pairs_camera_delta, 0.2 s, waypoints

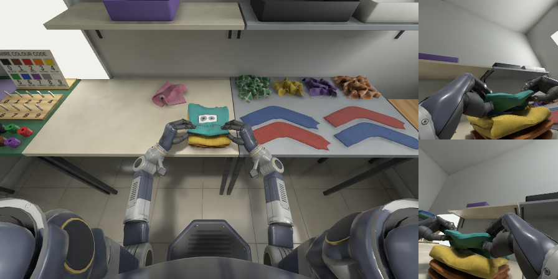R 65 -41 627, -82 -30 49, 0 -86 -51, 4, tips 17 36 124, 23 55 126, 4 54 125, -13 50 122, -27 50 109. L -72 -45 629, 82 -29 49, 0 86 52, 3, tips 16 -36 125, 23 -54 126, 4 -54 125, -13 -48 122, -27 -49 109. Base. Head 0 55. Camera 1356, 0 -57 -82

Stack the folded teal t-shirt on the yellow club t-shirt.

R: position x=+0 y=+11 z=+3 rotation rx=-0.1 ry=+0.0 rz=-0.2 grip=-4 thumb thumb_x=+1 thumb_y=+26 thumb_z=-11 index index_x=-3 index_y=-15 index_z=-7 middle middle_x=+0 middle_y=-7 middle_z=-3 ring ring_x=+0 ring_y=-1 ring_z=-1 little little_x=+0 little_y=+1 little_z=+0 | L: position x=+0 y=+11 z=+3 rotation rx=-0.1 ry=+0.0 rz=+0.1 grip=-3 thumb thumb_x=+2 thumb_y=-25 thumb_z=-11 index index_x=-3 index_y=+15 index_z=-6 middle middle_x=+1 middle_y=+8 middle_z=-4 ring ring_x=+0 ring_y=+0 ring_z=+0 little little_x=+0 little_y=+0 little_z=+0 | base forward=+0 left=+0 turn_left=+0.0 | head pan=+0.0 tilt=-0.6
